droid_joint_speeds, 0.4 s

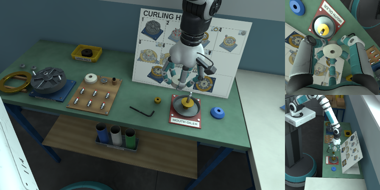R joints -2 43 98 1 40 -111, 615 25 143, -1 1 -100, -38 92 1, 51, tips 0 -34 147, 32 -10 147, 20 28 146, -19 27 147, -32 -11 147. Torso joints 835. Base. Camera 231 -208 542, 45 49 -75, 76 -65 3

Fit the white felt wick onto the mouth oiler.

[0.16, 0.22, -0.25, 0.00, 0.02, -0.34, 0.70, 0.000, 0.000, 0.000, 0.000, 0.000, 0.000, 0.000, 0.000, 0.000, 0.000, 0.000, 0.000, 0.000, 0.000, 0.000, 0.000, 0.000, 0.000, 0.000]
